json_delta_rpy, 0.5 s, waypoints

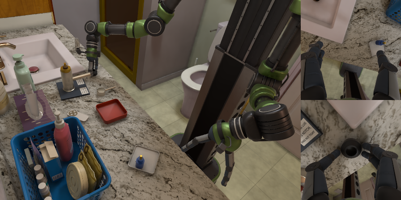R 441 -539 24, -2 -2 -100, -63 -78 3, 52, tips 0 -35 144, 12 35 146, -12 34 146. L 479 299 216, 34 0 -94, 24 -97 9, 126, tips 0 75 145, 12 -74 147, -12 -74 147. Base. Camera 885 431 776, -52 -53 -67, -78 61 13

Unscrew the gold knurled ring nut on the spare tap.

{"right": {"position": {"x": 22.4, "y": 9.4, "z": 82.4}, "rotation": {"roll": 0.0, "pitch": 0.1, "yaw": -16.2}, "grip": 0.49, "thumb": {"thumb_x": 0.0, "thumb_y": -5.5, "thumb_z": 0.9}, "index": {"index_x": 0.0, "index_y": 3.0, "index_z": 0.0}, "middle": {"middle_x": 0.0, "middle_y": 5.0, "middle_z": 0.0}}, "left": {"position": {"x": -0.5, "y": 0.3, "z": 0.0}}}
